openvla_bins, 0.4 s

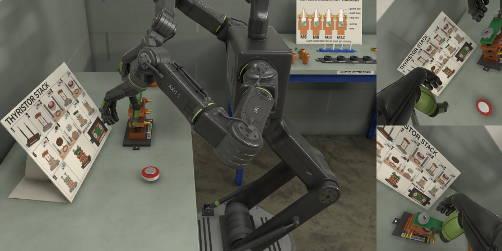R -182 -154 1284, 0 84 55, -99 -9 13, 44, tips 15 17 124, 21 76 126, 4 77 126, -12 77 122, -28 79 109. L -182 -14 1062, -4 89 45, 92 21 -33, 44, tips 15 -18 124, 21 -76 125, 4 -76 125, -12 -77 122, -28 -79 109. Base. Camera 755, 2 -86 -51

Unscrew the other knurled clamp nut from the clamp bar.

129 136 115 127 164 149 117 128 128 128 128 128 128 128 128 128 128 128 128 128 128 128 128 128 128 128 128 128 115 128 128 128 128 128 128 128 128 128 128 128 128 128 128 128 128 128 128
